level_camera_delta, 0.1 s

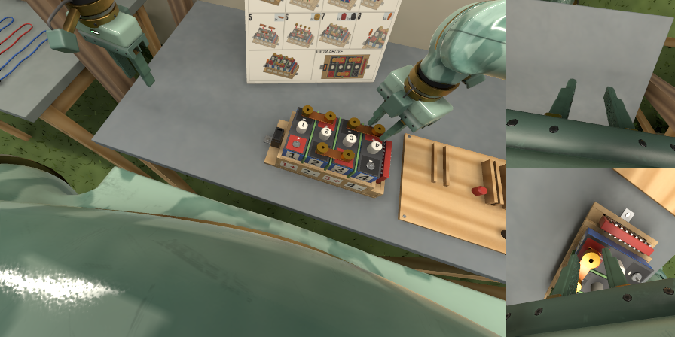R 291 387 260, -1 100 0, 40 1 -92, 34. L -249 323 354, 0 100 0, -89 0 45, 42. Base. Head 19 68. Camera 498, 0 92 38, 100 0 0

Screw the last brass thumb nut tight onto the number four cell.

R500500499501443499500 L500500500 B500500500
